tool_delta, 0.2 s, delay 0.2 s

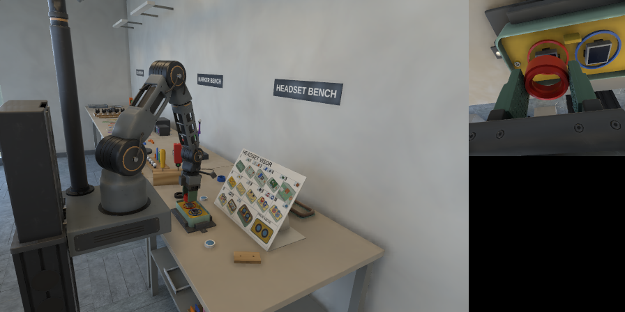R -169 520 1090, -6 100 -2, 51 1 -86, 49. Base. Camera 610, 1 29 96, 100 -5 0

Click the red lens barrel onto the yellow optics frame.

R500502513500500500490 B500500500
